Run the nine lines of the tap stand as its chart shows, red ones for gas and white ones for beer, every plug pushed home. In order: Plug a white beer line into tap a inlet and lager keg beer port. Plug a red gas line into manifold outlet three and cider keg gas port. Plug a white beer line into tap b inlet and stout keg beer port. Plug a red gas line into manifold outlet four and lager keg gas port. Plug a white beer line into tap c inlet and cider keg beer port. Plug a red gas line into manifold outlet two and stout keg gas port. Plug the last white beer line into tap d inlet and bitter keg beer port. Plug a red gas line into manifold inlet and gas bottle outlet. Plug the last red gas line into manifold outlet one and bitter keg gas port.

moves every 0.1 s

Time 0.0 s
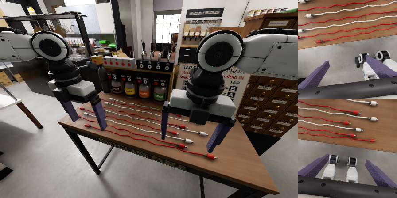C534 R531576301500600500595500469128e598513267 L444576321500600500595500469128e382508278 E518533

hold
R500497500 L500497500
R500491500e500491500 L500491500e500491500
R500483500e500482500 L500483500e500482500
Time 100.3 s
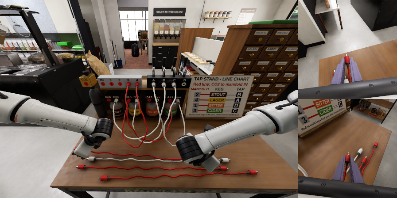C535 R572621312561572533547501412016e597538295 L416619316432572514518498598016e403530293 E500535

R482462470500499502500e482460503 L513453488501515498500
R478461473500498501500e472451502 L510451494501516498500
R474461479500497501500e469451499 L507451502502516497500
R470460486500495501500e468450493 L504451508503517498500
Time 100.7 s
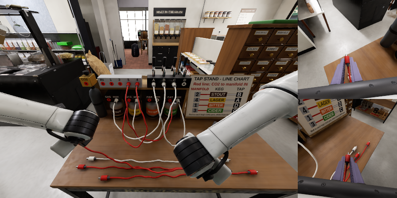C535 R562603302557573536551503414016e587519295 L420598315441574532542494591016e395516283 E500535

R466459493501492501500e467449488 L502451513503517498500
R464460497502490501500e471454484 L501454517503517498500
R463461501502490502500e479465484 L500458519503517498500
R462462505502490502500 L500463519503517498500
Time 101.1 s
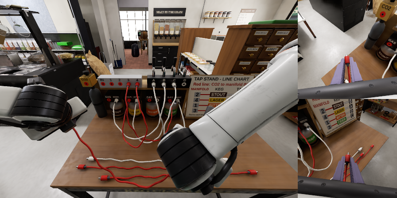C535 R546586301550573546563506422016e575500289 L421579322455574549564488576016e384510267 E500535

R461463509503488502500e485474483 L500470520503517497500
R460465512504487502500e485472479 L499478520503517496500
R457467516505487504500e490480483 L499486517503517496500
R456470520505486505500e495490491 L500491515503518497500
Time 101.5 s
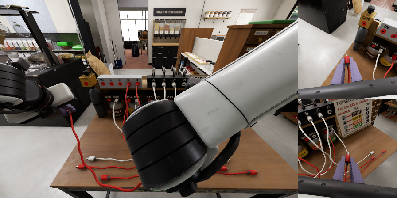C535 R528571307536572559576514436016e570489282 L421570330474574562580481557016e374515254 E500535

R456474524505485506500e498496496 L503495512504518497500
R456478528505484507500e500499499 L504499507503517497500
R456482532506484508500 L505501503503517497500
R457485534506485509500e505512511 L507503501503517496500
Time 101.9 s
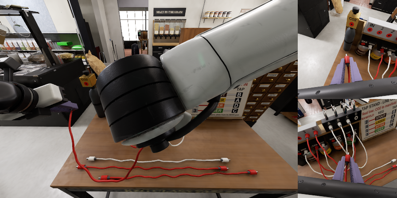C535 R509562320514570570586526457016e569489281 L422569333494572569591475533016e367527243 E500535

R457488536505485509500 L508505499504517496500
R457490537504484510500 L509507499503517496500
R458491537504484510500 L511511503503517496500
R459491538504485510500 L513515512503516496500
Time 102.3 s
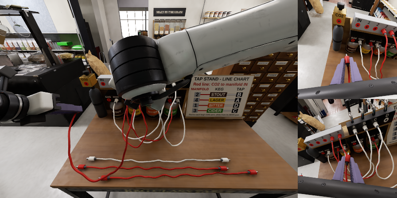C535 R490557336489566574589540479016e571495287 L427573334517568572595469507016e364539233 E500535

R459493538504486511500 L514520526502511497500
R459496539503487511500 L515524537501506498500
R462500540502488510500 L515525543500503499500e510480543
R464504540502490509500 L515523544e513486546
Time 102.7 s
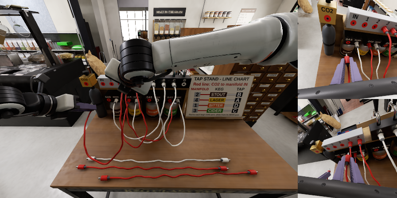C535 R473555353466560573585553496016e570504293 L433584350525567570594466499016e366534244 E500535

R468512538502493506500 L515521543
R473519536501495504500 L514518542
R480520529 L511514535
R487518521 L508510526
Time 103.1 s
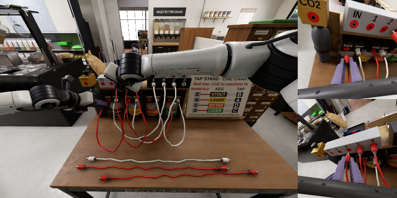C535 R462562366459557571582557502016e563514298 L439591366525567570594466499016e373530262 E500535

R494510510 L505504514
R498504503
hold
hold
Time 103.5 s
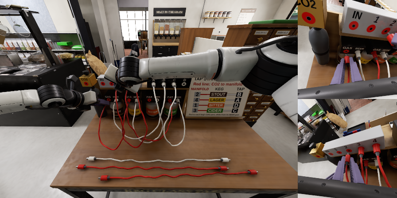C535 R461564369459557571582557502016e561516299 L439591369525566570594466499016e375530265 E500535

hold
hold
hold
hold
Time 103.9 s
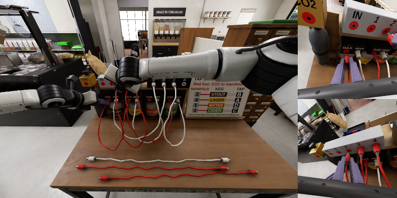C535 R461564368459557571582557502016e561516299 L439591369525566570594466499016e375530265 E500535

hold
hold
hold
hold
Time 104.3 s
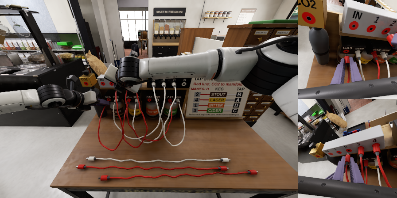C535 R461564368459557571582557502016e561516299 L439591369525566570594466499016e375530265 E500535

hold
hold
hold
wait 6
L500500501
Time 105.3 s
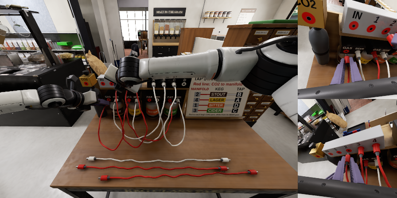C535 R461564368459557571582557502016e561516299 L439591369525566570594466499016e375530265 E500535

R500500504 L499500505
R500500508 L499500509
R500501511500500501500 L500500511
R500500511 L500499511
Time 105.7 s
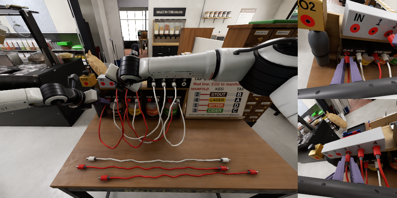C535 R461564371459557571582557502016e560517299 L439592372525567570594466499016e377529267 E500535

R500499509 L499499510
R501499509 L499499509
R500499507 L499499507501499500500
hold
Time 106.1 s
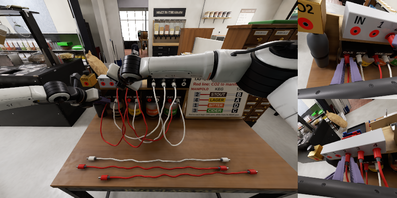C535 R461564373458557570582557502016e560518300 L439592374525567570594466499016e378529270 E500535

R500499506
hold
hold
hold
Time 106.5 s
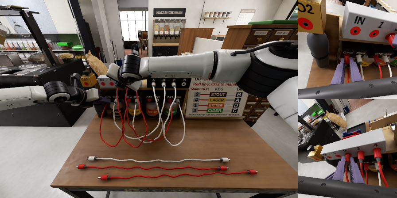C535 R461564373458558570582557501016e559518300 L439592374525567570594466499016e378529270 E500535

R501498509 L498498509
R501498512 L498498512
R501498514 L498498514e505496506
R500498515 L498499514
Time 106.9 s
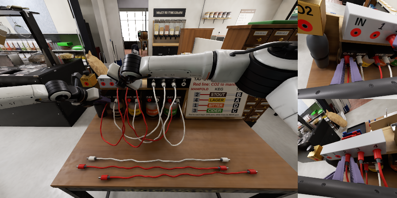C535 R461564375458558570582557501016e559518300 L440592376525568569594466499016e379528271 E500535

R501498512 L498498512
R502498510 L499498511
R501499505 L499499505
R500499499 L499500499
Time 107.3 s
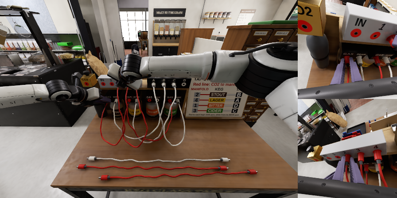C535 R462564375458558570582557502016e559519300 L440592375525568569594466499016e379528271 E500535

R500499498 L499500498
R500499498
hold
hold
R500499498500500500511 L499500499500500500511
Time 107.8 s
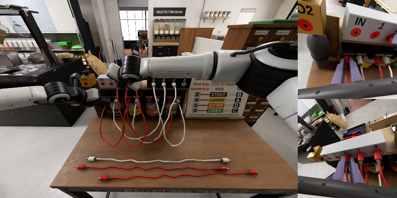C535 R461564374458557571582558502016e560518299 L439592374525566571594466499016e378529269 E500535

hold
hold
hold
hold
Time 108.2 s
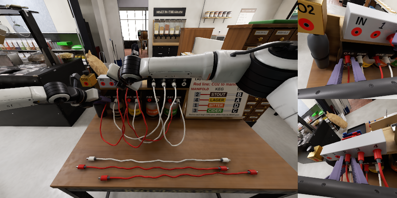C535 R461564374458557571582558502027e560518300 L439592374525566571594466499027e378529269 E500535

hold
R504495494 L498497494
R511486482e514483494 L495492482
R519477471500501499500e522476490 L491486471
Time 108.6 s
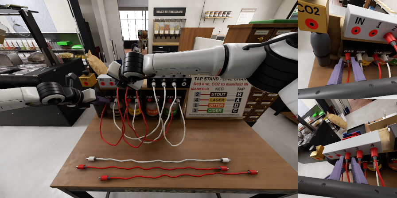C535 R465560368458557571582558502027e563515298 L438589369525566571594466499027e376529265 E500535

R524474465500502499500 L489484464
R530478466500505498500 L488484463
R537484468499508497500 L489483463
R543491470499510496506 L489482462
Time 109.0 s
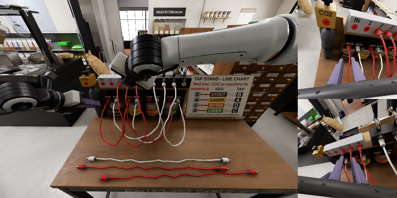C535 R479551354466557575583555495027e574505293 L433582353525566571594466499027e368532250 E500535

R547497472499513494500 L488480463
R549503474498515493500 L488480464499499501513
R550506476498515493500e512484486 L488480464499498501500
R552508477498516493500e511485486 L490484469498495502500
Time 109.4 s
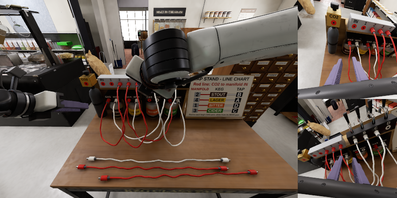C535 R500552343487560579585548477033e582498287 L427573337522567571594467501040e364539234 E500535

R553509477497517493500e510488487 L493491479497490504500
R553511478496517493500 L495498490497487505500
R552514478496517493500 L497504499497486505500
R551517478496517493500 L499508504496486505500
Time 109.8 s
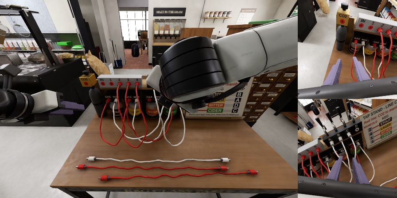C535 R522557333512564576581538455033e586494282 L425573334504570571594474521040e364536237 E500535

R550520479495517493500 L500510505496486505500e510470533
R549524480495517494500 L501511504497486505500e513472534
R548527480495518494500 L502513502497486505500
R545531481494517494500 L505518498496486504500
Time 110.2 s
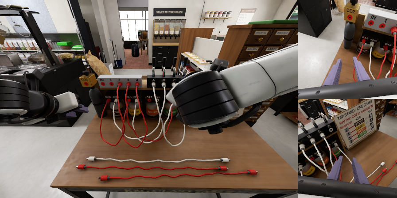C535 R543567324536567565569528434033e589495281 L426578335484574566589482541040e370525252 E500535

R542534483493517495500e502509506 L506521494496486504500
R541536483493517496500 L508525489497486505500
R538537484494516496500 L509528484498486505500
R537538485494515496500 L510531479498486504500
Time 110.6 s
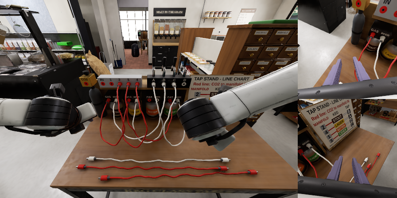C535 R561583317554569548552517417033e591501285 L430589329466574558579490560040e381519270 E500535

R536539486493515497500 L508532475498486504500e534500539
R536539487493515498500 L507532472499486504500
R535539488494514498500 L506531471499486504500
R534539489495513498500 L505533472498486504500
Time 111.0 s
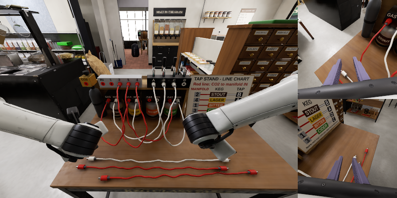C535 R574598312564571530536508407033e595511289 L432602319452573549567495574040e396522286 E500535

R533540491495512498500 L504536475498486504500
R531541494495511499500 L503537481499488503500
R529541497497509499500e509523503 L500537489499491502500
R523537499498506500500e508523502 L497533496499494501500
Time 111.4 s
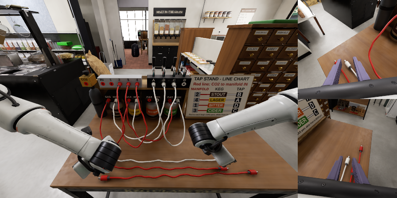C535 R590618309570570513518501402033e600523290 L433620310440571537552500585040e408535296 E500535

R515530500e510525500 L496526500
R508520500e508521499 L497517501500500500500
R503508500500500500500e505510499
hold
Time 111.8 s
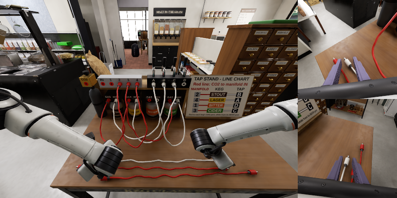C535 R593625309570571512517500401033e603531290 L432626311439570536551500586040e410540297 E500535

hold
hold
R503510501e504512499 L496509504500503500500
R506519502e508520498 L492518507499505499500
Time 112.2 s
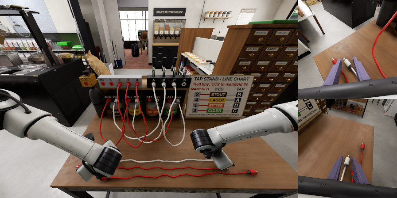C535 R594628310570571512517500401033e604532290 L431628312440570538554500584040e409540297 E500535

R505520501e506517499 L494519505499504499500
R501515501501499500500 L499515501
R500508500 L500509499
L500503500
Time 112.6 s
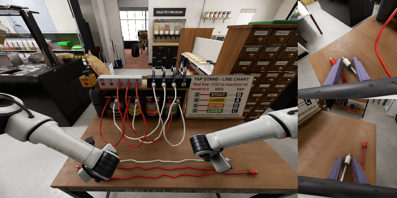C535 R595633310570570513517500402033e605538291 L430633313441571539556500583040e408543297 E500535

R500502500 L500502500500500500500
R500502500500500501467
hold
hold
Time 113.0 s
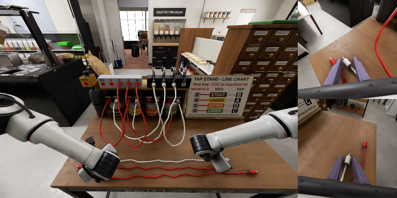C535 R595633310570571513517501402033e605538291 L430633313441571540556500583040e409543297 E500535

hold
hold
hold
L500502500500500500460
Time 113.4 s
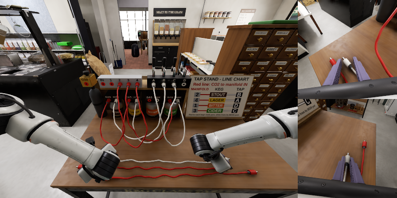C535 R595633310570571512517500401016e605538291 L430633313441570540556500583040e409543297 E500535

hold
hold
R500502501500500500500 L500502500499500499500
hold
